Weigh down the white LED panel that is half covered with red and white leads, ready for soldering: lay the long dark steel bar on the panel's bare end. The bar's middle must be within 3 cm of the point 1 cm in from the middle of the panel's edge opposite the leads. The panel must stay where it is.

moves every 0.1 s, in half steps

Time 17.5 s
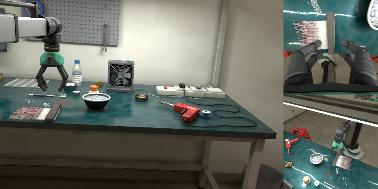C515 R411572520500600500599500513046t519469646i518531647m482531647r482469646e408511496

hold
hold
hold
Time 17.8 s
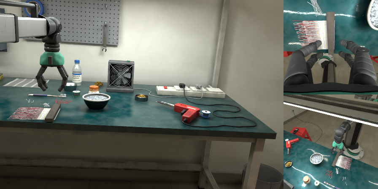C515 R411572520500600500599500513046t519469646i518531647m482531647r482469646e408511496

done
